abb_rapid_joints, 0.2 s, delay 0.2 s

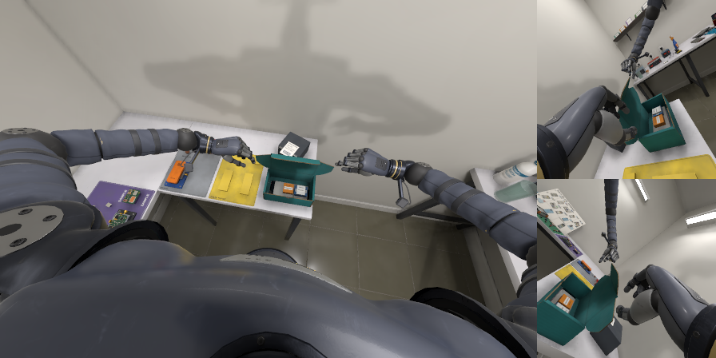R joints 47 54 -79 77 -9 59 45, 496 -173 220, 24 70 -67, -13 70 70, 17, tips 15 25 124, 15 70 125, 6 43 74, -10 40 66, -22 39 60. L joints 58 62 -96 94 -11 38 65, 448 165 206, 8 -54 -84, -19 82 -54, 17, tips 15 -24 125, 15 -69 125, 6 -44 75, -10 -40 66, -21 -40 59. Torso joints 877. Base. Head 12 62. Camera 112 13 767, 45 10 -89, 21 -98 0
T_ROB_R: MoveAbsJ [47.4,54.3,-79.4,76.8,-8.9,59.0,44.7], vmax, fine, tool0;
T_ROB_R: g_MoveTo 16.6;
T_ROB_R: Set_thumb [14.9,24.8,124.2];
T_ROB_R: Set_index [14.8,69.6,125.2];
T_ROB_R: Set_middle [6.4,43.2,73.7];
T_ROB_R: Set_ring [-10.0,40.2,66.1];
T_ROB_R: Set_little [-21.6,38.9,59.6];
T_ROB_L: MoveAbsJ [58.1,62.1,-96.0,94.5,-11.3,37.9,65.1], vmax, fine, tool0;
T_ROB_L: g_MoveTo 16.8;
T_ROB_L: Set_thumb [14.9,-24.5,124.5];
T_ROB_L: Set_index [15.4,-69.0,125.4];
T_ROB_L: Set_middle [6.4,-43.6,74.6];
T_ROB_L: Set_ring [-9.8,-39.9,66.1];
T_ROB_L: Set_little [-21.0,-39.6,59.3];
Set_torso [877.5];
Set_base [0.0,0.0,0.0];
Set_head [12.3,62.4];

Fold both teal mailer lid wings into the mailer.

T_ROB_R: MoveAbsJ [54.0,50.6,-83.0,72.4,-18.7,63.6,45.7], vmax, fine, tool0;
T_ROB_R: g_MoveTo 16.9;
T_ROB_R: Set_thumb [15.0,25.0,124.2];
T_ROB_R: Set_index [14.5,69.4,124.7];
T_ROB_R: Set_middle [6.3,43.6,73.2];
T_ROB_R: Set_ring [-10.1,40.3,65.5];
T_ROB_R: Set_little [-21.5,39.4,59.8];
T_ROB_L: MoveAbsJ [62.6,57.5,-96.0,88.1,-19.5,47.5,59.7], vmax, fine, tool0;
T_ROB_L: g_MoveTo 16.6;
T_ROB_L: Set_thumb [14.8,-24.6,124.5];
T_ROB_L: Set_index [14.9,-68.8,125.6];
T_ROB_L: Set_middle [5.6,-43.7,74.2];
T_ROB_L: Set_ring [-9.8,-39.8,66.1];
T_ROB_L: Set_little [-21.5,-39.7,58.7];
